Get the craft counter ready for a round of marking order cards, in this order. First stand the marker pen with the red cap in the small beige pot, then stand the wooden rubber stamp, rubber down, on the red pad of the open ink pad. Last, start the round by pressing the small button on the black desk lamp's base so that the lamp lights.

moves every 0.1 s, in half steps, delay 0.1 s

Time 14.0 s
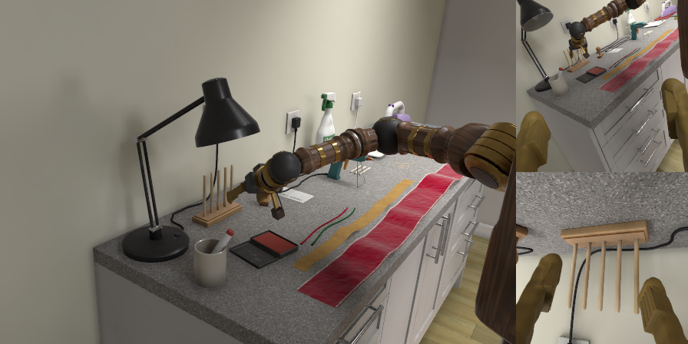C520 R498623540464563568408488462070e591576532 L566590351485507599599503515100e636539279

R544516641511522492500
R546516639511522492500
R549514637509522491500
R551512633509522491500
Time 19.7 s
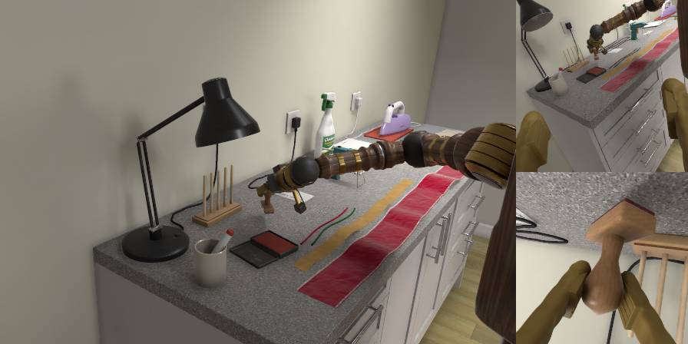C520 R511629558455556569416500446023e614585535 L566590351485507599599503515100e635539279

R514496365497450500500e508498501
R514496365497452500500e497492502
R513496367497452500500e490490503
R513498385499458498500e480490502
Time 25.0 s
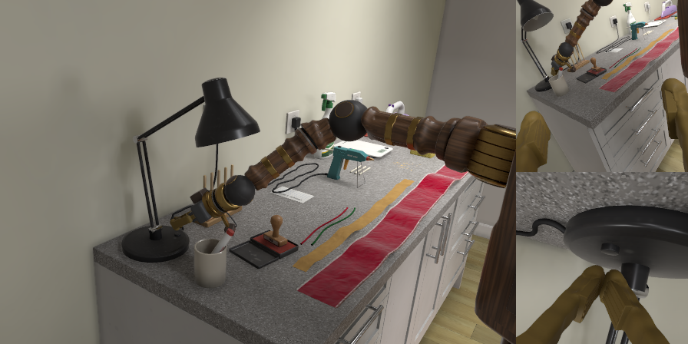C520 R452638522425559530462499407000e559561511 L566590351485507599599503515100e635539279

hold
R511504505
R511508505502500499500
R509514506
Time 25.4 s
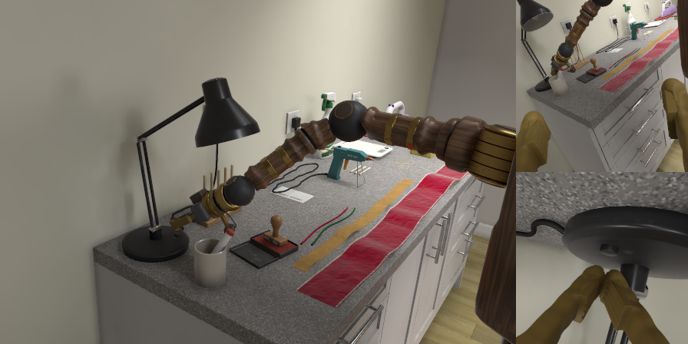C520 R452638522425559530462499407000e559561511 L566590351485507599599503515100e635539279

R508518504
R510520503
R508516501
R510512503
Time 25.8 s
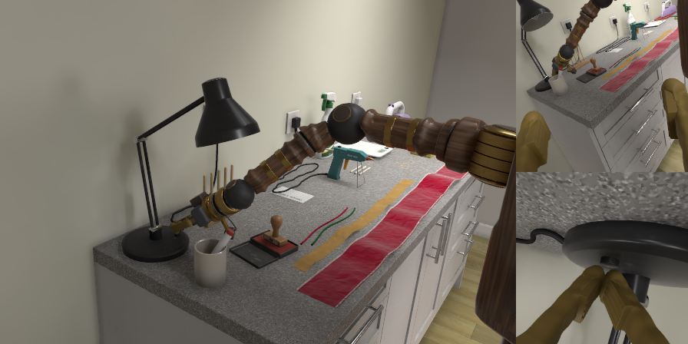C520 R452641522425559530462500407000e557563510 L566590351485507599599503515100e635539279

R510508503
hold
hold
hold
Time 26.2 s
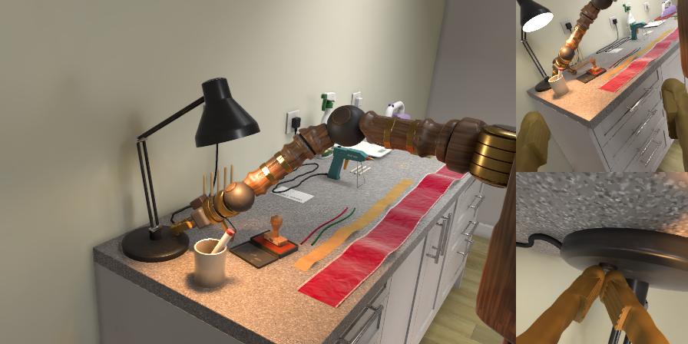C520 R452642522425559530462500407000e557563510 L566590351485507599599503515100e635539279

R511498505
R512486506500502500500
R518470504
R527452500500502500540
R545442490500502500540
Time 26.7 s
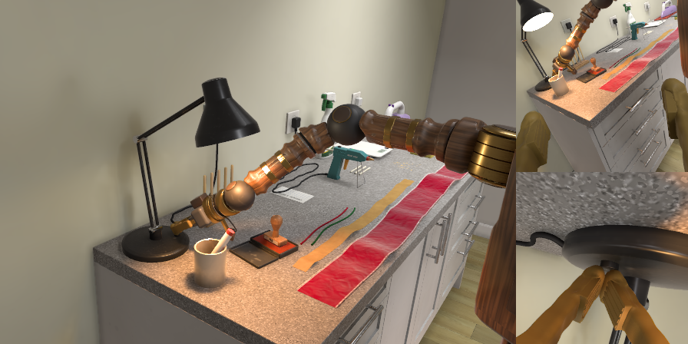C520 R452640522425559531462500408000e559561512 L566590351485507599599503515100e635539279

R560438484500500500540
R573438478500500500540
R574440476500500500540
R565450481500500500540
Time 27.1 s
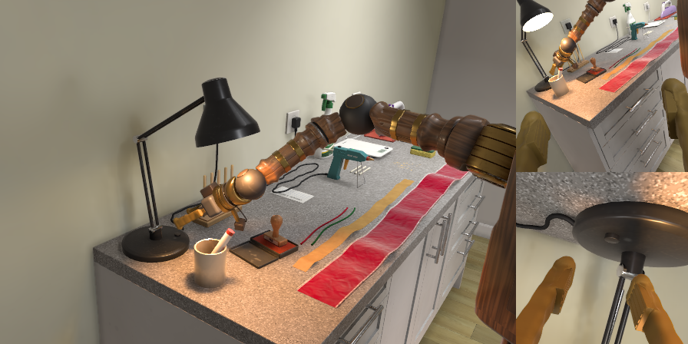C520 R461630519425559531462499408064e571559523 L566590351485507599599503515100e635539279

R550462487500500500529
R531476495
R520486500
R512492503
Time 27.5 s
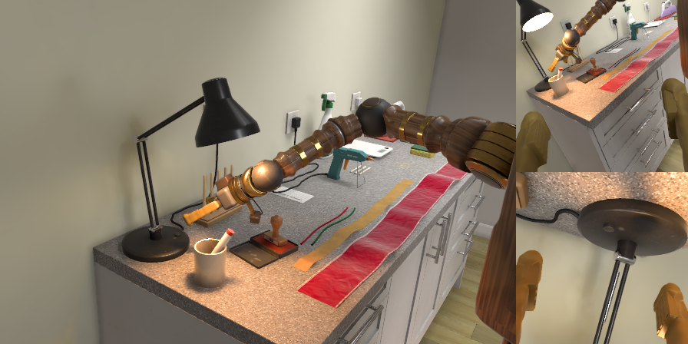C520 R468625516425559530462499408100e578563527 L566590351485507599599503515100e635539279

hold
hold
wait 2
R506494505
R506492505
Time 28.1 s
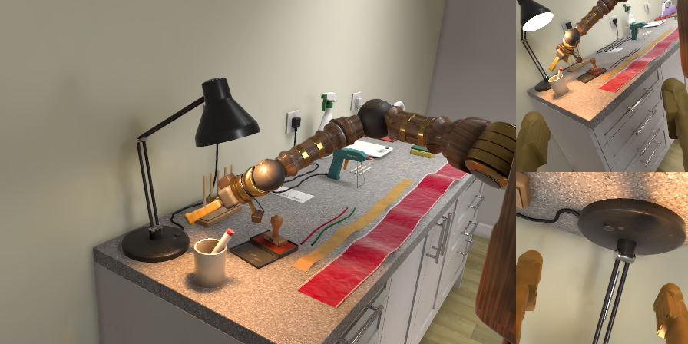C520 R468625516425559530462499408100e578563528 L566590351485507599599503515100e635539279

hold
hold
hold
hold
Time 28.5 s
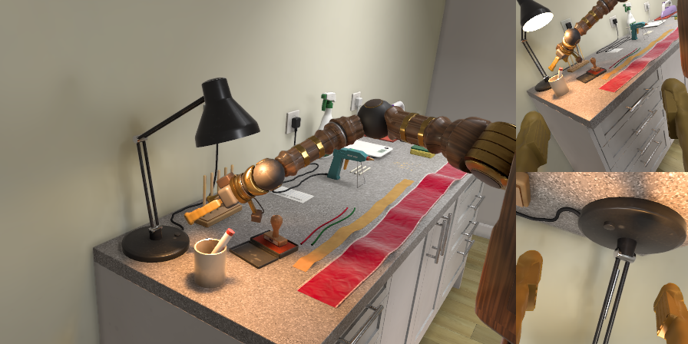C520 R468624516425559530462499408100e578563528 L566590351485507599599503515100e635539279

hold
hold
hold
hold
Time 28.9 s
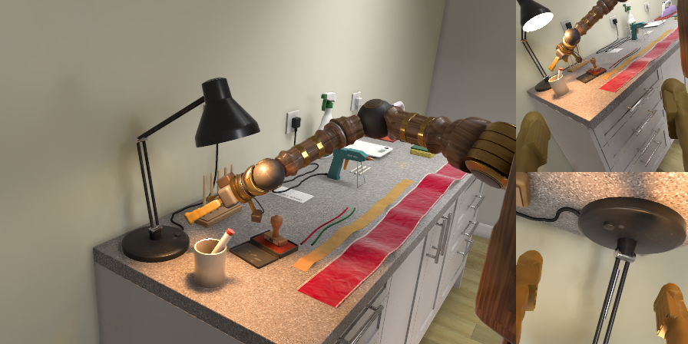C520 R468624516425559530462499408100e578563528 L566590351485507599599503515100e635539279

hold
hold
hold
hold
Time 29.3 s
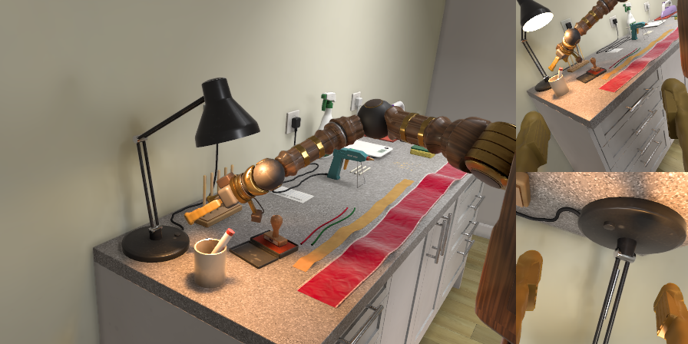C520 R468624516425559530462499408100e578563528 L566590351485507599599503515100e635539279

done
